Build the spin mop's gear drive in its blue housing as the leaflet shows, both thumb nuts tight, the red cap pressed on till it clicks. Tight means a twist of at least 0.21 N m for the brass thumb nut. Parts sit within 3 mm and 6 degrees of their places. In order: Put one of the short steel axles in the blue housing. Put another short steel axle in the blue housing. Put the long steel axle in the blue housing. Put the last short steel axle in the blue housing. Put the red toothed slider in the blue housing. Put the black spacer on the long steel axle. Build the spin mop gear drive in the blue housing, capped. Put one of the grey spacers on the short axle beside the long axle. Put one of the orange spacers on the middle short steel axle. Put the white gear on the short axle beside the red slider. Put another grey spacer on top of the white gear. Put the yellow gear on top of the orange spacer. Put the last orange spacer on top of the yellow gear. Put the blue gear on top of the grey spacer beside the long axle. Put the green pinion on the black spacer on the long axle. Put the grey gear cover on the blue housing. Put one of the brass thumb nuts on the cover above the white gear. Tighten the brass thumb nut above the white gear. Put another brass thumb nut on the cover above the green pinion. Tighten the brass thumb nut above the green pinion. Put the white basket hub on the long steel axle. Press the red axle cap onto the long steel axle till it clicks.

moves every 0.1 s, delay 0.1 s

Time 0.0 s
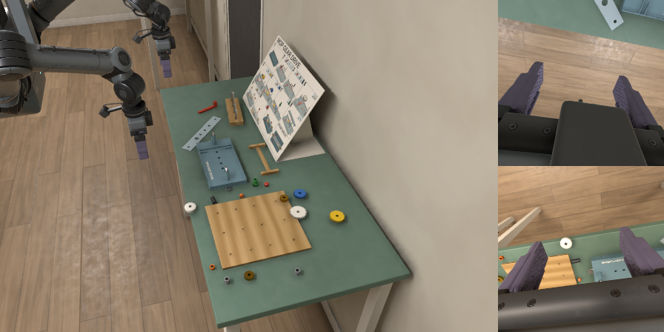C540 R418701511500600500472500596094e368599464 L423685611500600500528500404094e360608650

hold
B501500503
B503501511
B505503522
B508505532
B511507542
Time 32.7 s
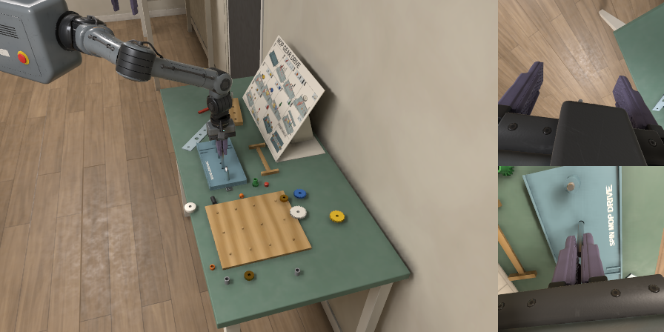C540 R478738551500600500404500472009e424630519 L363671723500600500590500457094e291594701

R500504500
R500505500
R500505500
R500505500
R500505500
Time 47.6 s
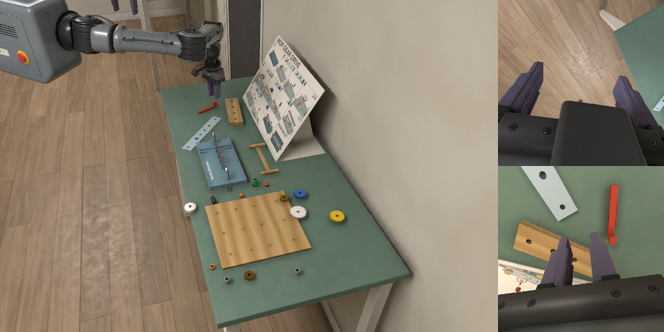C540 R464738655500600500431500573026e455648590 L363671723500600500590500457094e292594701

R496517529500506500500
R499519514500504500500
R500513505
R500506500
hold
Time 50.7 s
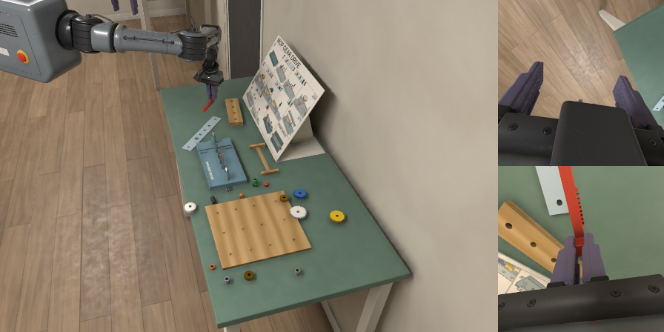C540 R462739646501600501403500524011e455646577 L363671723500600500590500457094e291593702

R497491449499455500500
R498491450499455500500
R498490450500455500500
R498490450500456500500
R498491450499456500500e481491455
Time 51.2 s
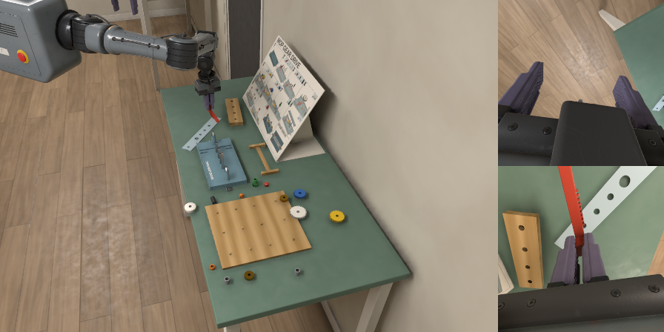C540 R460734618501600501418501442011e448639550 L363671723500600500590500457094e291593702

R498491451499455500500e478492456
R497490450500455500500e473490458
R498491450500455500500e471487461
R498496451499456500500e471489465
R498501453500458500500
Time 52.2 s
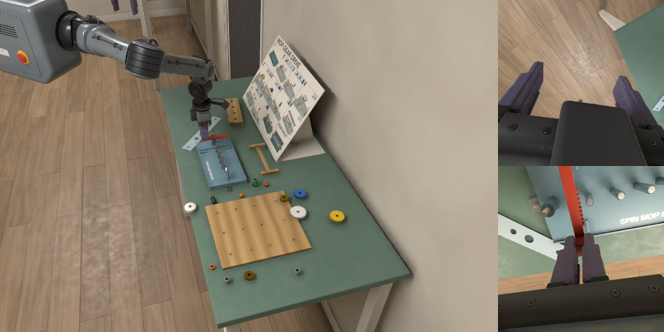C540 R459743578499600500528500404011e430631524 L363671723500600500590500457094e291594701

R500524500e507508506
R500514500
R500507500500500500500
hold
hold
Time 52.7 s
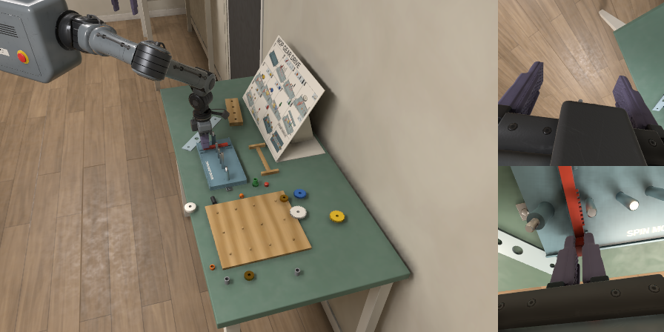C540 R459750578500600500528500404011e433633527 L363671723500600500590500457094e291594702

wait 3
R501500500
R501502499
R501503499
R500504500
R500503501
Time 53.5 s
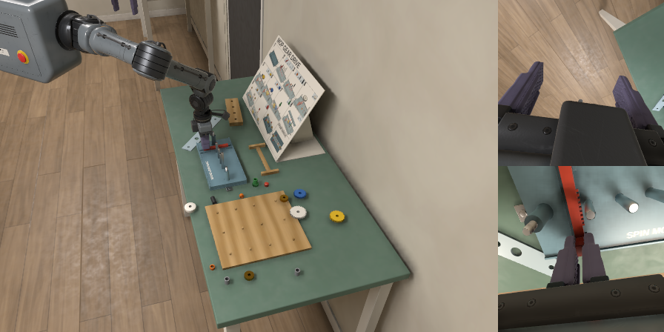C540 R459751577500600500528500404011e433633527 L363671723500600500590500457094e291594702

hold
R500502501
R500502502
hold
hold
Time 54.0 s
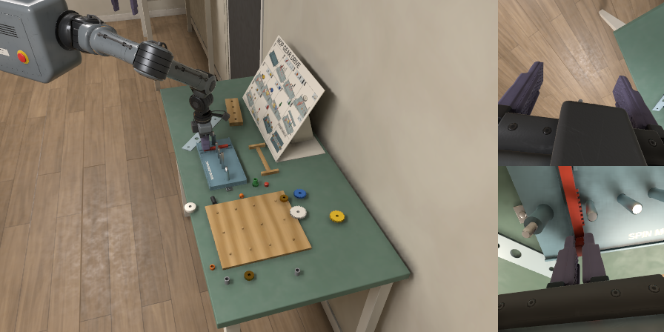C540 R459752578500600500528500404011e434634528 L363671723500600500590500457094e291594702

R500501501
R500503501
hold
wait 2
R499501501500499500510
hold
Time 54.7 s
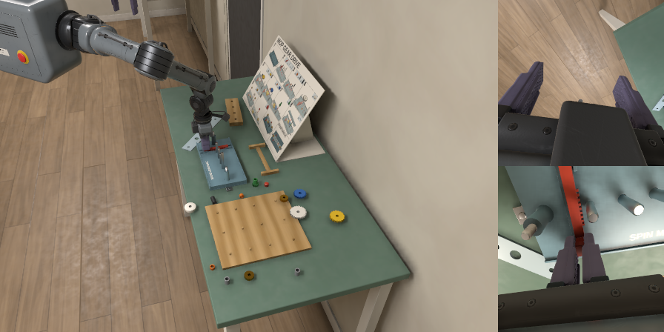C540 R459753578500600500528499404011e434634528 L363671723500600500590500457094e291594702

hold
hold
hold
hold
R501495499
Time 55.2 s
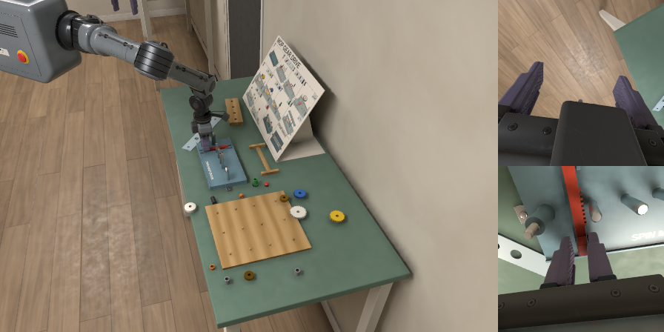C540 R459753578500600500529500404021e434634528 L363671723500600500590500457094e291594702

R500487499500499500500
R499477503502492496513
R497469510505480490500e477490479
R495471516508470485500e469490473
R493480520511464483500e466490473
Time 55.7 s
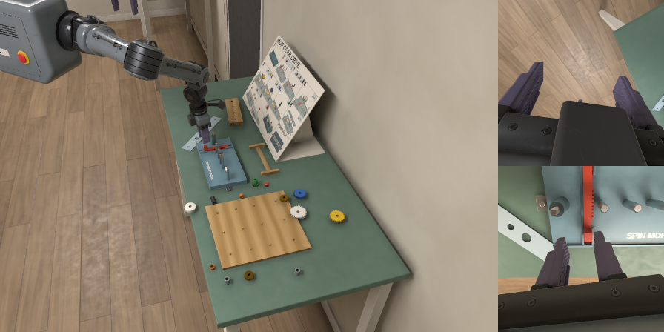C540 R458740582513599509554501416034e425630519 L363671723500600500590500457094e291594701

R491489524515461484500e466493476
R489495525518460486500e468499479
R488498525520460488500e476504485
R487500525522460491500e488508492
R485500523523460495500e503509501
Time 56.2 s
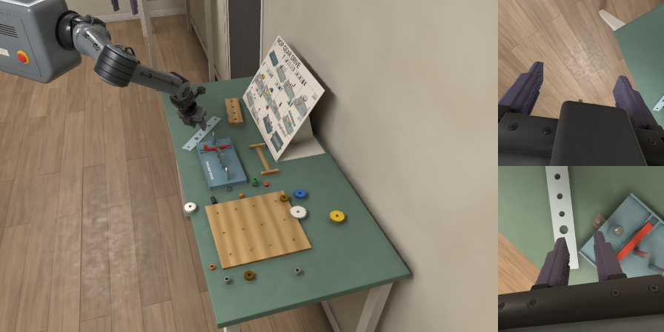C540 R451737597509582557599501484034e412630510 L363671723500600500590500457094e291594702

R484500521523461498500e517510509
R486501518520467501500e525511514
R489501513514475502500e525508516
R492500508509484502500e518506513
R496500503505492502500
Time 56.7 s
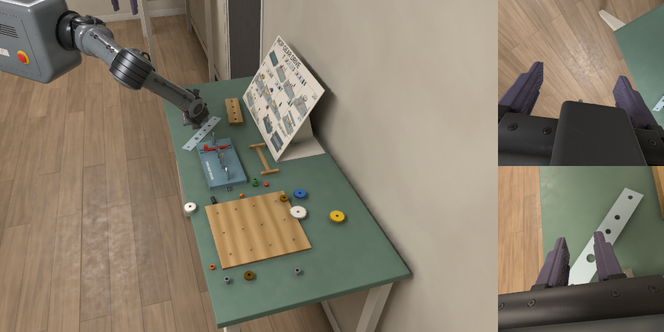C540 R445737604476563574595500530034e422634517 L363671723500600500590500457094e291594701

R498501501502496501500
hold
R500500500
hold
hold
B498498500
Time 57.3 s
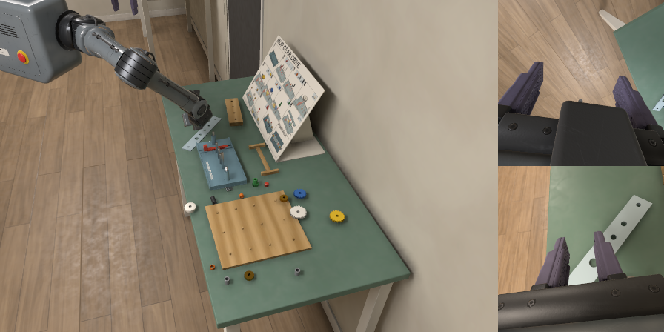C540 R444737604473562574594500534034e423634518 L363671723500600500590500457094e291594702

B493494500
B485487500
B477480500
B471474499
B465469499
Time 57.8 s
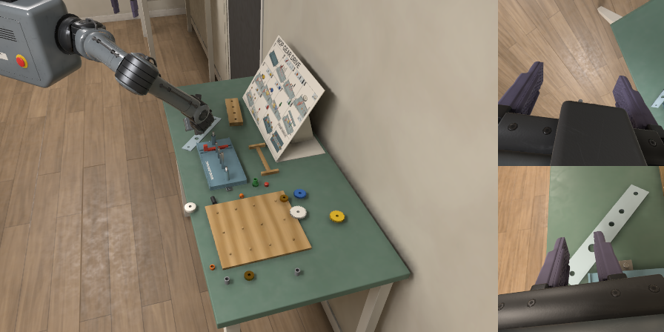C540 R448738592473562574594500534034e427634506 L366671711500600500590500457094e295594689

B459465499
B455461500
B453459500
B451457499
B450457499
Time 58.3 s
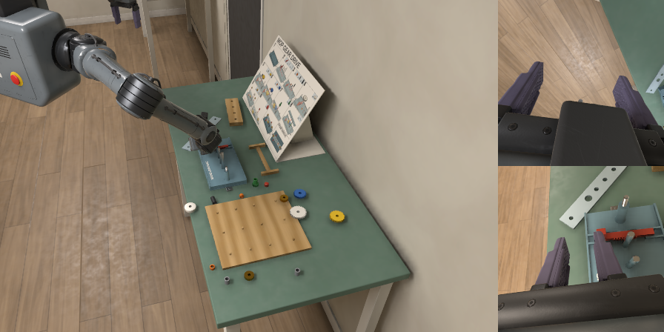C540 R457737560474562574594500533034e435634473 L375671679500600500590500457094e304594658

B451457499
B453459499
B456462500
B460465500
B466470499
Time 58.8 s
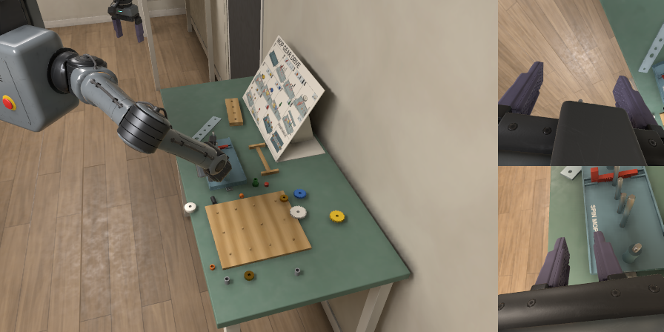C540 R466737526474562574594500533034e444634440 L385671646500600500590500457094e313594625

B472475499
B478481500
B486488500
B493494500
hold
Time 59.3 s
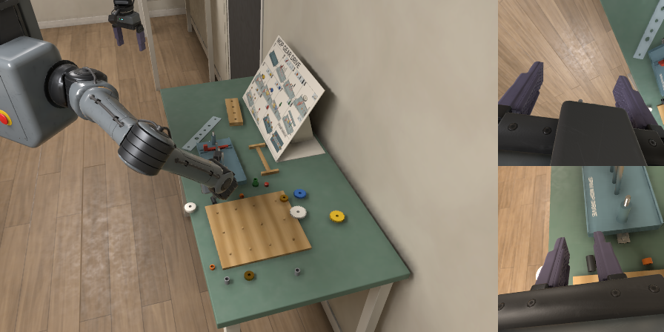C540 R469737512474562574594500533034e448634427 L389671632500600500590500456094e317594611

hold
hold
hold
hold
R501510499
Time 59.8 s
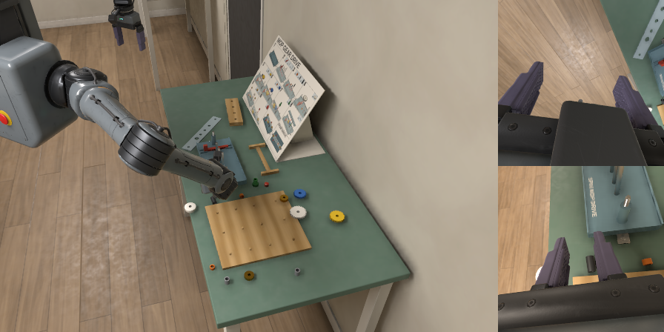C540 R469737513474562574594500533034e448634427 L389671633500600500590500457094e317594612

R503521499
R504530499
R504535498e515519514 Le500500500
R503532498e515517515
R502524499e521506522
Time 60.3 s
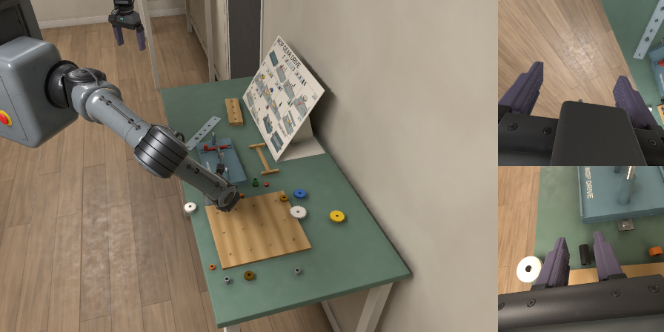C540 R471753512473561574594500533034e456643434 L389671632500600500590500457094e317594611

R501515500e521496522
R499508500e516495518
R499503499500501500500e508496509
Re502498502
hold
